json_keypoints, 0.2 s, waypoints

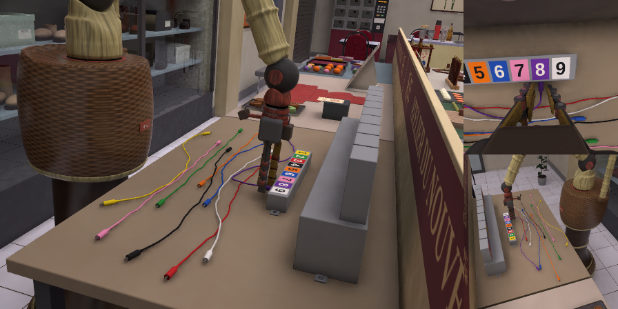R 610 -108 41, -6 0 -100, -1 -100 0, 26. Base. Camera 839 -1136 486, -28 90 -34, 94 32 7
{"arm": {"points": [616.8, -107.5, 160.9, 610.2, -84.4, 41.0, 609.8, -130.6, 41.1]}, "base": [0.0, 0.0, 0.000]}

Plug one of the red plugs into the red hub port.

{"arm": {"points": [615.1, -107.6, 170.0, 609.3, -84.8, 50.1, 608.9, -131.1, 50.2]}, "base": [0.1, 0.0, 0.000]}
